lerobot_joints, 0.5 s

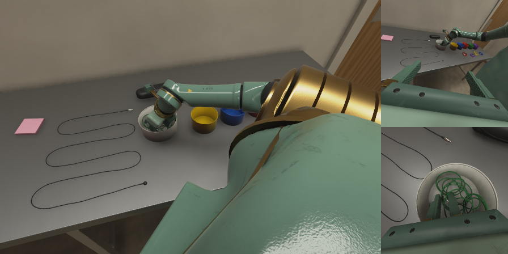R joints 9 58 -22 96 -150 63 4, 456 -445 891, 46 0 -89, -1 -100 0, 18. L joints 60 75 -76 136 131 -27 136, 330 108 1146, 15 -93 -34, -97 -20 11, 110. Torso joints 431. Camera 77 -68 1466, 34 -57 -75, -86 -51 0
{"right_j1.pos": 8.7, "right_j2.pos": 58.3, "right_j3.pos": -21.9, "right_j4.pos": 95.8, "right_j5.pos": -150.1, "right_j6.pos": 62.9, "right_j7.pos": 3.8, "right_grip.pos": 16, "left_j1.pos": 60.2, "left_j2.pos": 75.2, "left_j3.pos": -75.9, "left_j4.pos": 135.9, "left_j5.pos": 131.4, "left_j6.pos": -27.4, "left_j7.pos": 136.1, "left_grip.pos": 100, "t1.pos": 431.5}

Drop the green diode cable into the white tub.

{"right_j1.pos": 7.2, "right_j2.pos": 62.6, "right_j3.pos": -19.9, "right_j4.pos": 101.1, "right_j5.pos": -148.7, "right_j6.pos": 65.6, "right_j7.pos": 5.7, "right_grip.pos": 16, "left_j1.pos": 60.2, "left_j2.pos": 75.2, "left_j3.pos": -75.9, "left_j4.pos": 135.9, "left_j5.pos": 131.4, "left_j6.pos": -27.4, "left_j7.pos": 136.0, "left_grip.pos": 100, "t1.pos": 431.5}
